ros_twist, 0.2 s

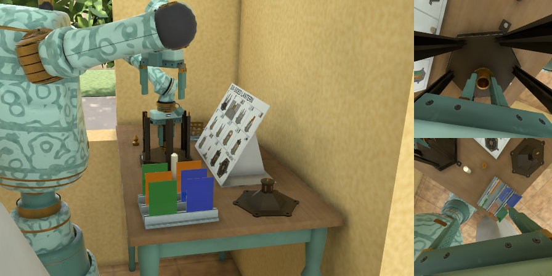R 358 -113 1104, 0 0 -100, 71 -71 1, 110. L 437 207 855, -1 0 -100, -99 -15 1, 29. Base. Camera 113 -1273 1336, 30 91 -29, 95 -30 2

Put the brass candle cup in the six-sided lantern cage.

right_twist: {linear: {x: 0.000, y: 0.000, z: 0.000}, angular: {x: 0.00, y: 0.00, z: 0.00}}
right_gripper: {position: 0.110}
left_twist: {linear: {x: 0.001, y: 0.000, z: -0.035}, angular: {x: 0.00, y: 0.00, z: 0.00}}
left_gripper: {position: 0.000}
cmd_vel: {linear: {x: 0.000, y: 0.000}, angular: {z: 0.00}}
